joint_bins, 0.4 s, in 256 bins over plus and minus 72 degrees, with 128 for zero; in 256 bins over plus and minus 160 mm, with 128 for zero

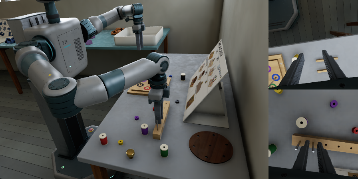R joints 84 37 -84 92 -95 92 -126, 656 -218 59, 0 0 -100, 0 100 0, 22. L joints 122 85 -108 135 -78 98 -130, 375 427 162, 0 0 -100, 0 100 0, 52. Torso joints 625. Base. Camera 810 -837 583, -33 80 -50, 94 33 -10

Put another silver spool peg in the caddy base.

128 128 128 128 128 128 128 0 128 128 128 128 128 128 128 103 128 128 128 128
